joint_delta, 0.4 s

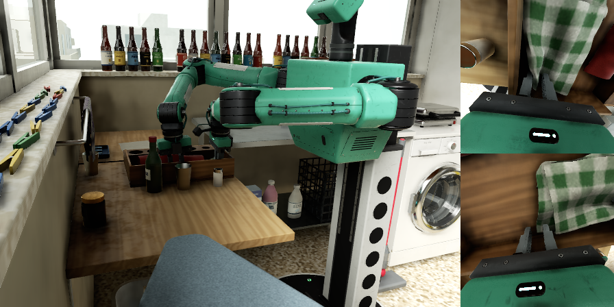R joints 98 46 -113 110 -85 74 -26, 524 -226 33, -10 1 -100, -99 5 10, 24. L joints 89 -14 -101 94 87 -75 105, 365 -235 35, -1 -8 -100, -5 -100 8, 20. Torso joints 590. Camera 827 925 450, -38 -88 -28, -92 39 3

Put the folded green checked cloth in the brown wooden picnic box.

R526510511512506517503500 L524490522491537453494500
